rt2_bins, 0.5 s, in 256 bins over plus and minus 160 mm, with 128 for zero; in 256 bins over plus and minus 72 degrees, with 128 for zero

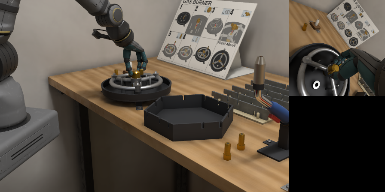R 439 -226 934, -1 1 -100, 90 -43 -1, 29, tips 7 19 104, 17 60 105, 5 62 105. Base. Camera -659 -649 1255, 89 32 -33, 33 -94 -2

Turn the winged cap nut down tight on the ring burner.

0 130 126 128 128 128 60 147 133 126 128 128 127 128 128 128 128 128 128 128
